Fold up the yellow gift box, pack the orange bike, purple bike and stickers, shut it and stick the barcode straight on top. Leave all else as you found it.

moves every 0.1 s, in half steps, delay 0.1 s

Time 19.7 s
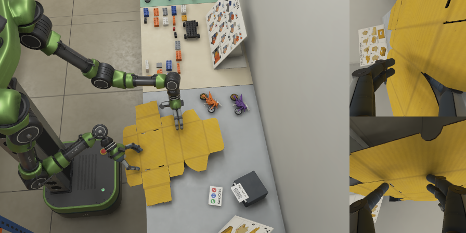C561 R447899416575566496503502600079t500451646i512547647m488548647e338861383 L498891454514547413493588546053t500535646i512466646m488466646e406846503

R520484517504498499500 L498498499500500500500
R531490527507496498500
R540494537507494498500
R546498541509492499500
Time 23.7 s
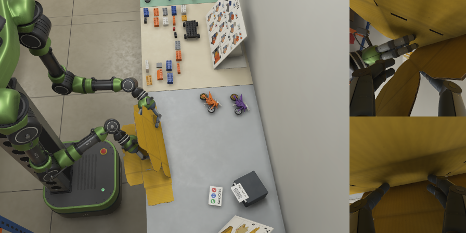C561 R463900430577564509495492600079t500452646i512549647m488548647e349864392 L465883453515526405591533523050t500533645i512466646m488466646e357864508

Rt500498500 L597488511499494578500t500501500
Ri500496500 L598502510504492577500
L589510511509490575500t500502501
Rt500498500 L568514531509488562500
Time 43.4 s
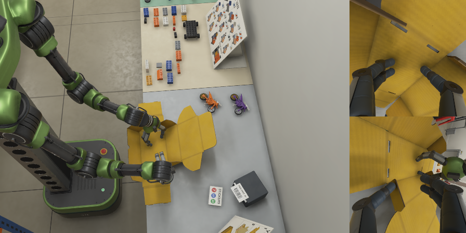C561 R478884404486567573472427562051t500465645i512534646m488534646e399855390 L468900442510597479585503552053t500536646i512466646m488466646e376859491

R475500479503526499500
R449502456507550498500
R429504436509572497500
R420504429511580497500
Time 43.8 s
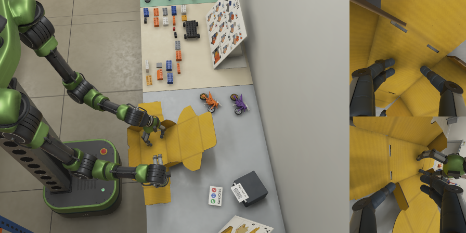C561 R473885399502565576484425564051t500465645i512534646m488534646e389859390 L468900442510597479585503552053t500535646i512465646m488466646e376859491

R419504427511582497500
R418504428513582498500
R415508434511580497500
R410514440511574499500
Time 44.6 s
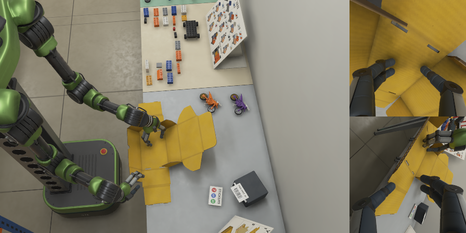C561 R449889382553558562525419553051t500465645i512534646m488534646e355865400 L468900442510597479585503552053t500535646i512466647m488466646e376859491

R474514546500502500500
R487506576
R495502572
hold
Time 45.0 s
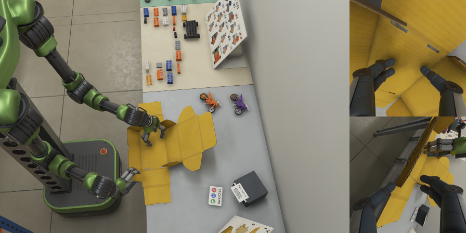C561 R445891390554557562526419553051t500465645i512534646m488534646e346864404 L468900442510597479585503552053t500535646i512466647m488466646e376859491

hold
Li500498501
hold
hold
R520486503499492502500
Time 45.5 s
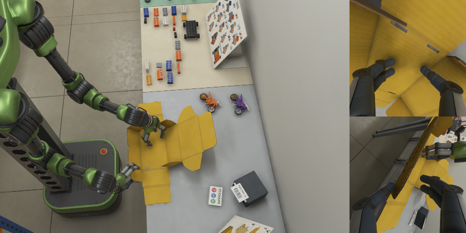C561 R445891394554557562526419553051t500465645i512534646m488534646e343863405 L468900442510597479585503552053t500535646i512465647m488466646e376859491

R541474503497484501500
R558466511496472501500
R563468521493462502500
R556472535491454503500
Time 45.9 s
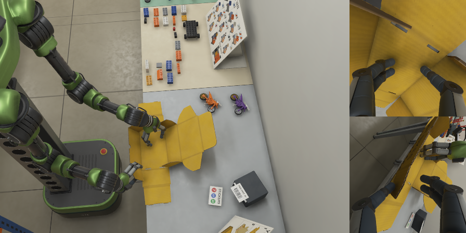C561 R449889394549558565522420555052t500465645i512534646m488534646e350864401 L468900442510597479585503552053t500535646i512466646m488466646e376859491

R545476549489446503500
R529484558485440501500
R515490564483436501500
R498498569485438499500 Li500497502
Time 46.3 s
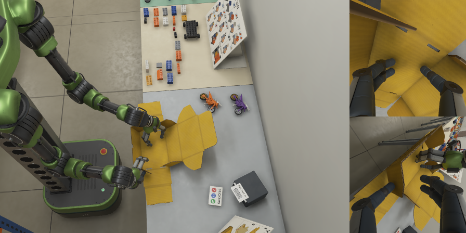C561 R457885401529563572507424564053t500464645i512534646m488534646e364864396 L468900442510597479585503552052t500535646i512466646m488466646e376859491

R487506570487444500500
R475516568490452499500
R467524561492460497500t500501500 Li500496501
R468526546496472499500t500501501
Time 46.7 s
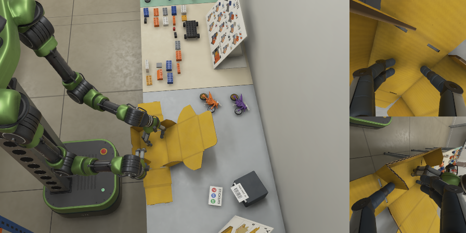C561 R455886412504569572483430569052t500464645i512534646m488534646e369864397 L468900442510597479585503552052t500535646i512466647m488466646e376859491

R471524530498482499500
R477520520500490500500
R482514511500494500500t500501500 Li500496502
R504496495502504501500
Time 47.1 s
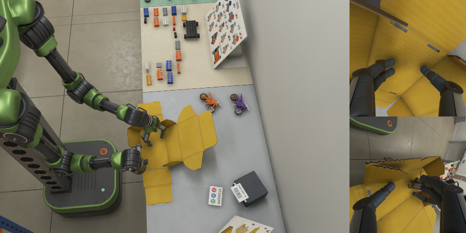C561 R450890417496570571476431568052t500465646i512534646m488534646e366864397 L468900442510597479585503552053t500535646i512466646m488466646e376859491

R525476475502516501500
R539466452504530501500
R538466437506542500500
R528476429510552501500
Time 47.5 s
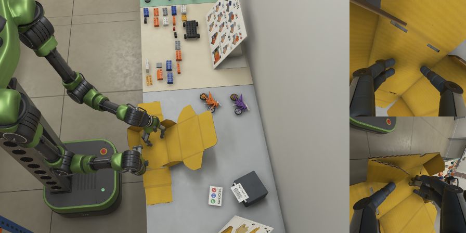C561 R454887413503569572482430569051t500465646i512534646m488534646e369864396 L468900442510597478585503552053t500535646i512466647m488466646e376859491

R518484434513554500500t500499499 Li500495502
R508492452510542501500
Rt500499500
hold
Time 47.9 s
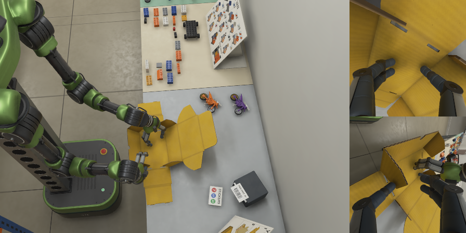C561 R458884403522565573500425567052t500465645i512534646m488534646e367864395 L468900442510597479585503552052t500535646i512466647m488466646e376859491

hold
hold
hold
Li500494501
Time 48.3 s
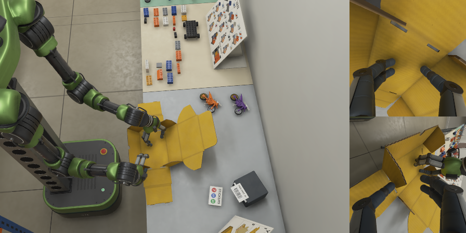C561 R458884403523565572502425566052t500464646i512534646m488534646e367864395 L468900442510597479585503552053t500535646i512466647m488466646e376859491

R499498489
R498496455503496499500
R498494419503494497500
R496494393503492497500
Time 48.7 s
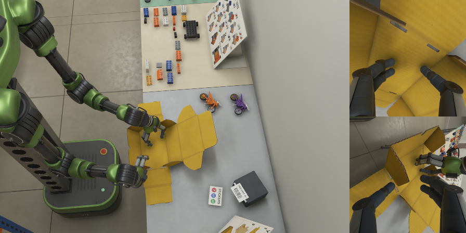C561 R458884397523564573501424566052t500464646i512534646m488534646e368864394 L468900442510597478585503552053t500535646i512466646m488466646e376859491

R496498380501492496500
R492506379501492496500
R490514379501492496500
R488518378499494496500
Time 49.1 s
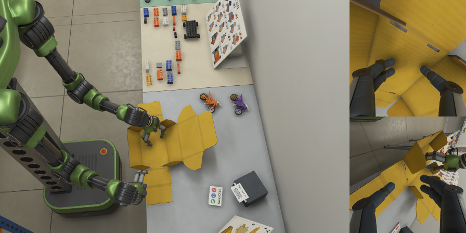C561 R457885378521562575496423564052t500464646i512534646m488534646e374863389 L468900442510597479585503552053t500535646i512466646m488466646e376859491

R487524382499494496500
R487534388499494497500
R490552404501494498500
R494578430
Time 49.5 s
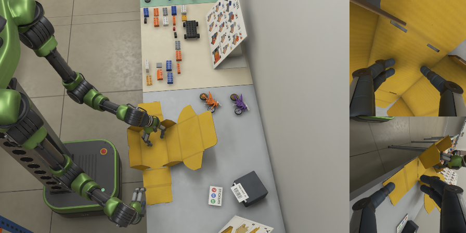C561 R456890360519561577493423564052t500464646i512534646m488534646e378861381 L468900442510597479585503552053t500535646i512466646m488466646e376859491

R496588463
R496564507498500499500 Li500494502
R496530543
R494504568
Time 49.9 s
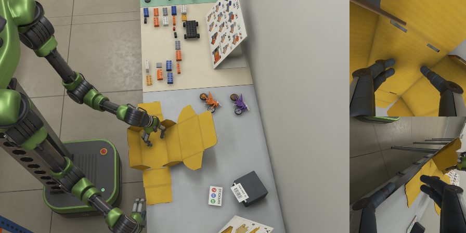C561 R455901358518561577492423563052t500464646i512534646m488534646e378861381 L468900442510597479585503552053t500535646i512466646m488466646e376859491

R494494568
R496492549
hold
Li500493502
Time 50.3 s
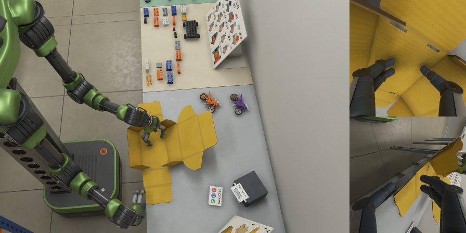C561 R455900366519562576492424564052t500464646i512534646m488534646e374862386 L468900442510597479585503552053t500535646i512466646m488466646e376859491

hold
hold
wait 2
R504464506505502497500t500498500i500502500m500502500
R513428513511506497500t500497500i500504500m500504500
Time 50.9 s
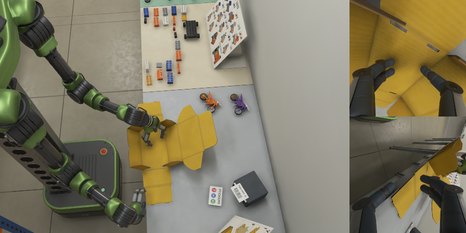C561 R455899367519561577492423563053t500464646i512534646m488534646e374862386 L468900442510597479585503552053t500535646i512466647m488466646e376859491

R527404522518506497500t500497500
R540398530524504497500t500497500i500504500m500504500
R551400538527502496500t500497500m500503500
R552404545527504494500t500496500i500504500m500504500
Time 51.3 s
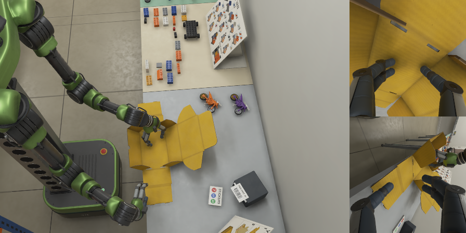C561 R460884371522552582493417555061t500460646i512538646m488538646e379861383 L468900442510597479585503552053t500535646i512466647m488466646e376859491

R549406554530504493500
R542410565532506492500t500497500i500504500m500504500
R534416575536506493500t500497500i500503500 Li500493501
R525424584538504494500t500497500i500504500m500504500
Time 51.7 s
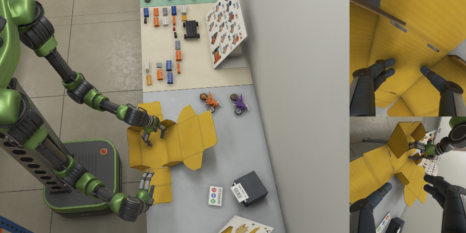C561 R467871379526539588491410542068t500457646i512542646m488542646e382860382 L468900442510597479585503552053t500535646i512466647m488466646e376859491

R514438596539502498500
R505450605539498504500t500498500
R496464613537496508500
R491474602533494509500t500501500i500499500m500499500
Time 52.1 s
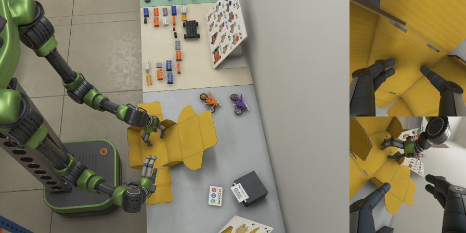C561 R470860396526518595492402521073t500454646i512545646m488545646e382861385 L468900442510597479585503552053t500535646i512465646m488466646e376859491

R494486538522498503500t500501500 Li500493502
R501494458509504497500t500504500i500496500m500496500
R509502398485508489500t500506499i500495500m500495500
R511502377461508483500t500503500i500497500m500497500 L496502501
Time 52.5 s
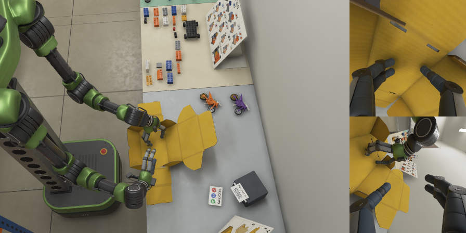C561 R470859396527511596492401514067t500458645i512542646m488542646e381861385 L468900442510597479585503552053t500535646i512465646m488466646e376859491

R503490396446496473500t500504500i500496500m500496500 L496466501
R496474425440480465500t500501500i500499500m500499500 L495424503
R490466461439466463500 L497384503i500499500
R489468488441458463500t500501500i500499500m500499500 L496370507498500499500i500504499
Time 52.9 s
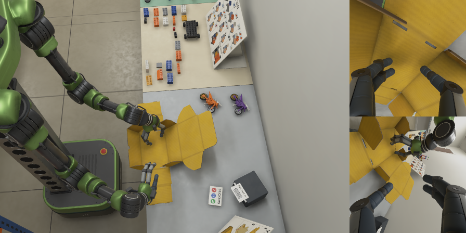C561 R471857382526531591477410537062t500460645i512539646m488539646e385859381 L468894442510597479585502552056t500535646i512459648m488466646e376859490

R494478519441452470500 L489378528489502496500i500506499
R499490546442448477500i500500501m500500501 L479398556477506492500
R502500570442448477500t500504500i500497500m500497500 L468434590464510488500
R502508587443448475500t500501500 L459466615453512484500
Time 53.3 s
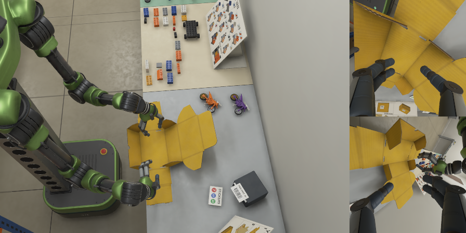C561 R470855386508560580448434555060t500462645i512539647m488539647e391857382 L466875448513594469587504550053t500535646i512465647m488466646e375860494

R504512596442450472500t500504500i500496500m500496500 L452494630446514480500
R502512600442450470500t500501500i500498500m500498500 L449512626442514478500
R503514598442452470500 L454546599444514479500
R501516597443450468500t500501500 L462580563448512480500
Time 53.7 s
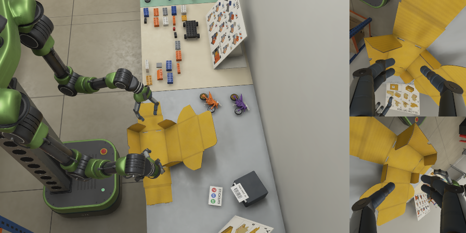C561 R470858401500582558425462554054t500464645i512535647m488535647e390859391 L459876467519579442591508540053t500535646i512465647m488466646e355865507

R501520597443450468500t500501500i500499500m500499500 L471610530453510482500
R502528596445452469500 L477620511461508485500
R501550580454460474500 L486592504474504489500
R499574561466470480500 L491552501
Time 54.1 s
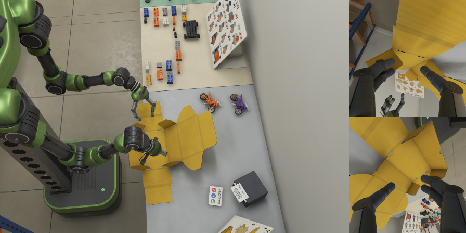C561 R471863415503595531408490539053t500465645i512535647m488535647e385861400 L455892470521562425594509533053t500535646i512465647m488466646e341864508

R499596535480482489500
R499608516
R498614506
R497616501
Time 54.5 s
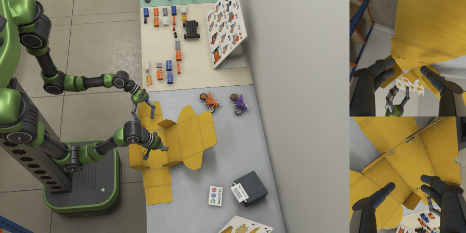C561 R471877419505597523405497532053t500465645i512535647m488535647e377863401 L455895470522560423594508533053t500535646i512465647m488466646e340864508

R496616499
R496610499
R496588499
R498560499
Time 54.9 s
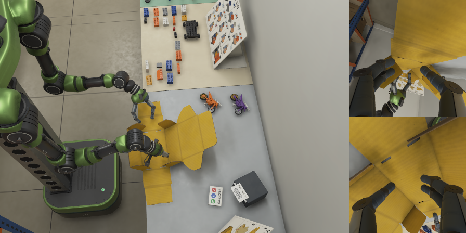C561 R471897419505597523405497532053t500465645i512535647m488535647e369864400 L455895470522560423594508533053t500535646i512465647m488466646e340864508

R498532499
hold
hold
hold
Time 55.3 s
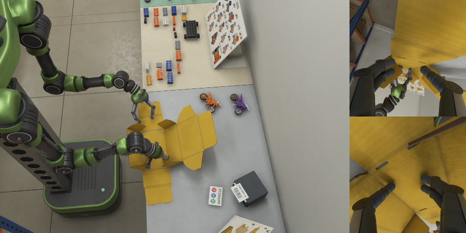C561 R471900419505597523405497532053t500465645i512535646m488535647e368864400 L455895470522560423594508533053t500535646i512465647m488466646e340864508

L500500500
hold
Rt500499500
Ri500499501 Lt500511502i500490501m500490502
Lt500533499i500467499m500471500
Lt500552490i500451492m500450492
Lt500551482i500447482m500446482
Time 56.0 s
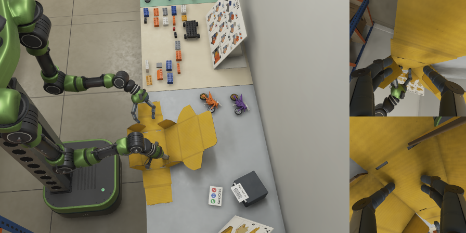C561 R471900419505597523405497532053t500465645i512535646m488535647e368864400 L455895470522560423594508533077t500548647i512454649m488455648e340864508

Lt500537482i500462482m500460482
Lt500519488i500479487m500479487
Ri500499502
Lt500502498
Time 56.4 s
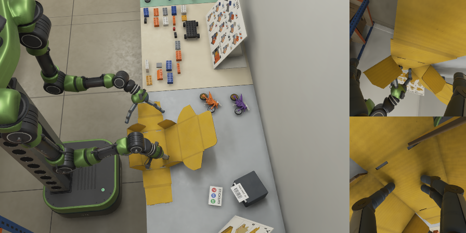C561 R471900419505597523405497532053t500464645i512535646m488535647e368864400 L455895470522560423594508533126t500602628i512399630m488400630e340864508

L499500496
L497508478
L496518461
L493524445
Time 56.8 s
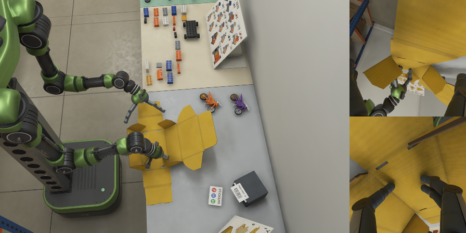C561 R471900419505597523405497532053t500464645i512534647m488535647e368864400 L455896468522561423594508533126t500603627i512398629m488399629e340864509

L496526442
L512522451
L532516467498500499500
L552508484
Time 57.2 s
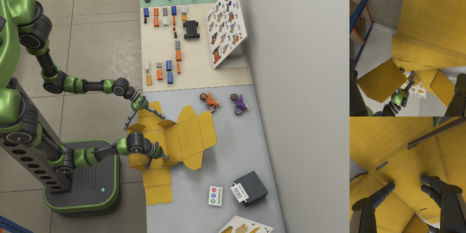C561 R471900419505597523405497532053t500464645i512534647m488535647e368864400 L455900460522560423594508533126t500603627i512398629m488399629e342864509

L559504492498502499500
Ri500500501 L556500491500514500500
Ri500501500 L543500485498526499500m500499500
Ri500501500 L529500476498536499500
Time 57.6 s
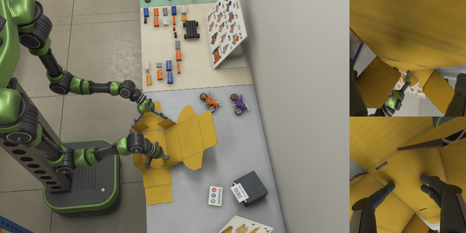C561 R471900419505597523405497532053t500464645i512533647m488535647e368864400 L464901458518560422595509529126t500603627i512398629m488398628e353865508

L516498472496540499500t500499500m500501501
L503490478498532499500t500497502i500502501m500505504
L494484485t500496503i500503502m500506505
Ri500502501 L488480492t500496503i500503502m500506504
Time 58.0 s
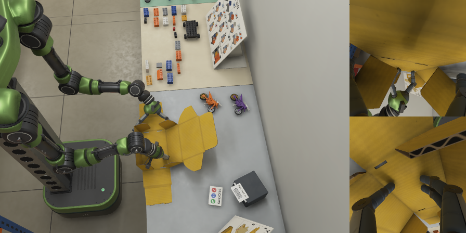C561 R471900419505597523405497532052t500464645i512533646m488535647e368864400 L466901455504559419599509511126t500602628i512399629m488396627e361864507

Ri500503501 L485478495499502497500t500496503i500503502m500505504
Rt500501500 L487476496t500496503i500503502m500504503
Ri500504501 L489476496t500496503i500503502m500503502
L492478497501500498500t500496503m500503502
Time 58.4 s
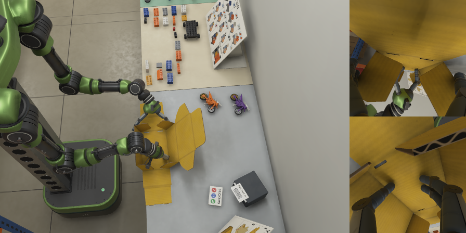C561 R471900419505597523405497532052t500464645i512532646m488535647e368864400 L465897454502558419599508508126t500599630i512403632m488402632e360864507

Ri500505502 L495480496501500496500i500502502
Ri500506502 L497482497t500497502i500502501m500502501
L497484497i500502501
Ri500506502
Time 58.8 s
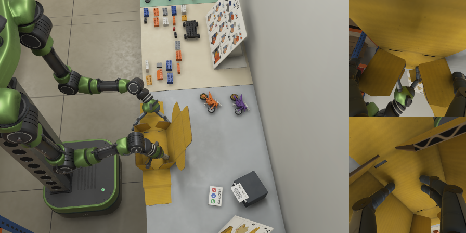C561 R471900419505597523405497532052t500465645i512532646m488535647e368864400 L464894454503559419599506508126t500596632i512405634m488404633e359864507

Ri500507502 L499494497501500498500t500497502i500502501m500502501
Lm500503502
hold
Ri500508503 Lt500497502i500502501m500503502
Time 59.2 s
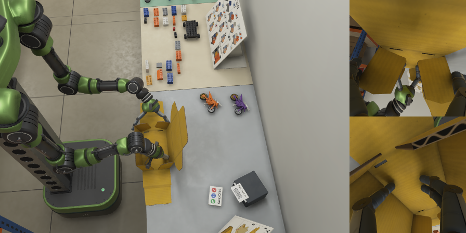C561 R471900419505597523405497532052t500465645i512532646m488535647e368864400 L464894454503559419599506508126t500595632i512407635m488405633e359864507

hold
Ri500509503 Lt500497502m500504502
L498496499t500496502i500502501m500504502
Li500502501m500504502
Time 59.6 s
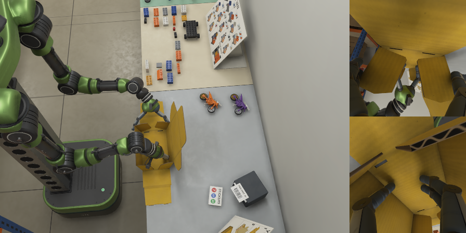C561 R471900419505597523405497531052t500465645i512533647m488535647e368864400 L464894454504559419599506508126t500594633i512409635m488407634e359864507

Ri500510502 L497496501t500494504i500504502m500505503
L497496503t500494504i500504502m500505503
R495508503 Li500504502m500505503
Ri500510501 L497496501t500494503i500504502m500505503
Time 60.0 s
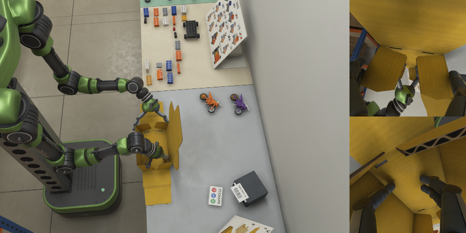C561 R471900419505597523405497531052t500465645i512533647m488535647e368864400 L464894455504559419599506508126t500590636i512413637m488410636e359864507

Ri500510501 L497496501t500494503i500504502m500505503
Ri500510501 L497496501t500494503i500504502m500505503
Ri500510501 L497496501t500495503i500503502m500505503
Lt500494503i500503502m500505503
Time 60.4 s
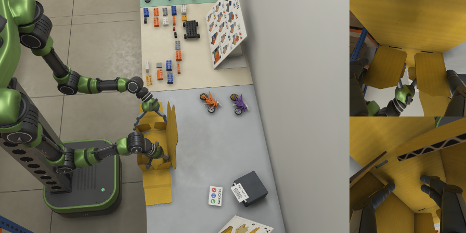C561 R471900419505597523405497531053t500465645i512534647m488535647e368864400 L464894455504559419599505509126t500586638i512417640m488413638e358864507

Lt500494503i500503502m500506503
L498496499t500494503i500503502
hold
Rt500499500 Lt500495503i500502501m500505503
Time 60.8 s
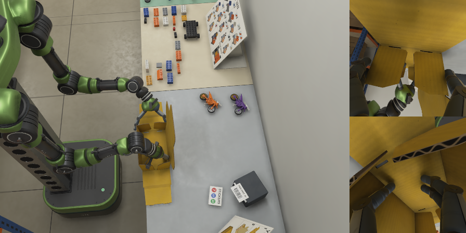C561 R471900419505597523405497531053t500465645i512535647m488535647e368864400 L464893455504559419599505509126t500583639i512420642m488416640e358864507

L498498499t500495503i500502501
Lm500505503
Lt500494503i500502501m500506503
Ri500508501 Lt500490505i500506503m500510505
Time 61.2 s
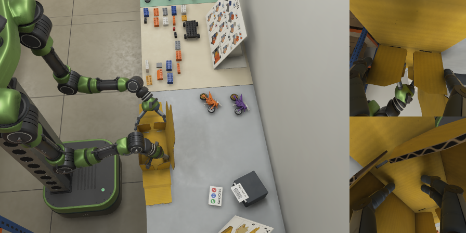C561 R471900419505597523405497531053t500465645i512535647m488535647e368864400 L464893456504559419599506509126t500582640i512422643m488418641e359864507

Lt500491505
Lt500493504i500505503m500507504
Lt500496502m500502501
Lt500498501i500501501m500499500
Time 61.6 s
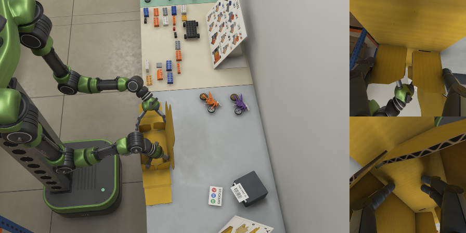C561 R471900419505597523405497532053t500465645i512535646m488535647e368864400 L464893456504559419599506509126t500580642i512426645m488422644e359864507

Ri500507501 Lt500499501i500499500m500497499
R496484501 Lt500500501i500497499
R496442501 Lt500500501i500497499
R494394500i500503501 Li500496498
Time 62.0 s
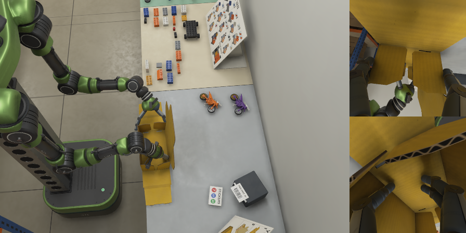C561 R471900419505597523405497531055t500464645i512538647m488535647e368864400 L464893456504559419599505509126t500582641i512424645m488418642e359864507

R490362499501502498500i500495500
R485352495i500493499 Lt500499500
R484350492500502500500
R487364470503508503500t500502500i500495499m500498500
